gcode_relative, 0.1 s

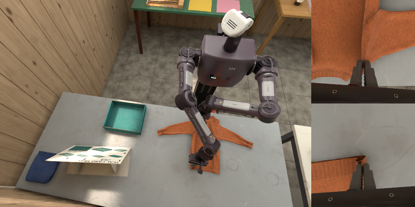R 627 -79 38, 19 -16 -97, -1 -99 17, 3. L 304 -75 57, 0 -11 -99, 1 -99 11, 4. Base. Camera 840 -258 1231, -46 -11 -88, -18 98 -3

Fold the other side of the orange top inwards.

T1 G91 G1 X-0.2 Y4.7 Z-1.0 A-1.0 B-0.6 C0.0 S4.2
T2 G91 G1 X-0.2 Y7.3 Z-2.3 A-0.7 B0.1 C0.0 S6.0
